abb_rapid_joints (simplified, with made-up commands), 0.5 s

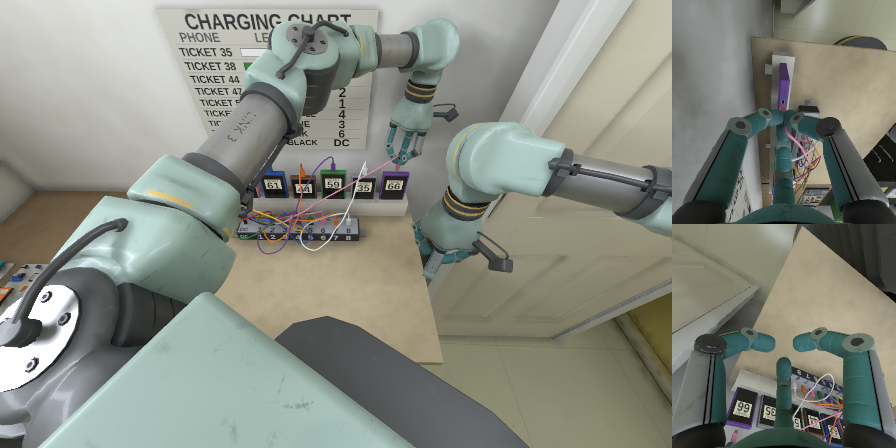R joints 94 10 -92 105 127 -106 7, 414 33 169, -1 0 -100, -53 85 0, 23, tips 0 -19 133, 17 9 133, -17 10 133. L joints 102 17 -114 48 146 -106 128, 641 208 197, -7 4 -100, -39 -92 -1, 0, tips 0 7 147, 7 -5 146, -7 -5 146. Torso joints 487. Base. Head 33 50. Camera 93 43 598, 53 35 -77, 55 -84 0
T_ROB_R: MoveAbsJ [93.9,9.6,-91.7,105.1,127.2,-106.4,7.3], v10, fine, tool0;
T_ROB_R: g_MoveTo 23.4;
T_ROB_R: Set_thumb [0.0,-19.4,132.9];
T_ROB_R: Set_index [17.4,9.4,132.6];
T_ROB_R: Set_middle [-17.2,9.8,132.7];
T_ROB_L: MoveAbsJ [102.4,17.3,-113.9,48.3,145.6,-106.3,127.9], v10, fine, tool0;
T_ROB_L: g_MoveTo 0.2;
T_ROB_L: Set_thumb [0.0,7.2,146.8];
T_ROB_L: Set_index [7.3,-4.5,146.4];
T_ROB_L: Set_middle [-7.2,-4.6,146.4];
Set_torso [487.2];
Set_base [0.0,0.0,0.0];
Set_head [33.0,50.0];

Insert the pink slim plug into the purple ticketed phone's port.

T_ROB_R: MoveAbsJ [93.8,9.6,-91.8,105.0,127.1,-106.4,7.3], v10, fine, tool0;
T_ROB_R: g_MoveTo 23.5;
T_ROB_R: Set_thumb [0.0,-19.3,132.9];
T_ROB_R: Set_index [17.6,9.1,132.6];
T_ROB_R: Set_middle [-17.6,9.8,132.6];
T_ROB_L: MoveAbsJ [99.8,17.8,-109.9,48.2,142.2,-107.2,129.1], v40, fine, tool0;
T_ROB_L: g_MoveTo 0.0;
T_ROB_L: Set_thumb [0.0,-2.8,141.7];
T_ROB_L: Set_index [-3.8,2.3,139.4];
T_ROB_L: Set_middle [3.8,2.5,139.4];
Set_base [0.0,-0.1,0.0];
Set_head [32.9,50.0];
